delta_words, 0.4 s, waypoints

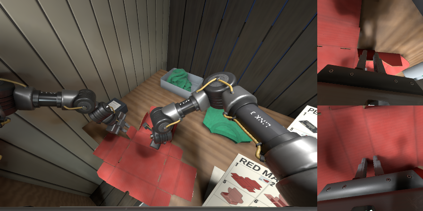R -13 644 317, -12 94 33, 41 -25 88, 19. L -183 601 363, 38 92 13, 29 -25 93, 20. Base. Head 0 48. Camera 663, 0 74 68, 100 0 0

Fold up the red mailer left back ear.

R down 9 away 2 tipaway 0 open 1 L right 56 down 19 near 22 tipnear 4 cw 2 tipleft 9
